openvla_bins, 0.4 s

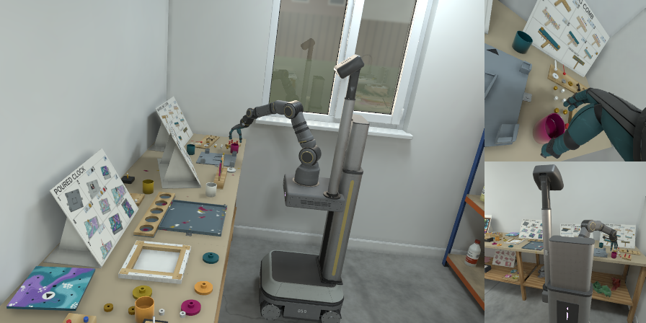R -43 -140 2460, -9 94 34, -76 -28 58, 72, tips 13 -3 105, 18 81 105, 3 82 105. Base. Camera 1625, 9 -94 -34

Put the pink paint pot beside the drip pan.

126 138 138 128 130 129 228 128 128 128 128 128 128 128 128 128 128 128 128
